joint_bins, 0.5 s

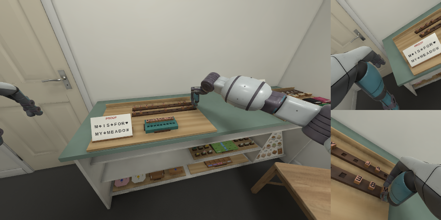R joints 113 59 -73 88 56 -62 43, 914 -429 856, 9 -1 -100, 98 -16 9, 5, tips 22 40 153, 24 75 155, 8 54 88. L joints 103 69 -36 126 73 -97 47, 637 333 1045, 0 0 -100, -100 0 0, 119, tips 22 14 152, 30 -130 154, 6 -130 154. Torso joints 280. Base. Head -16 31. Camera 265 -24 1252, 82 -23 -52, -27 -96 0

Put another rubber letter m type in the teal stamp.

137 133 128 168 119 105 157 0 128 128 128 128 128 128 128 128 124 128 128 128 128 128 128 128 255 128 128 128 128 128 128 128 128 128 128 128 128 128 128 128
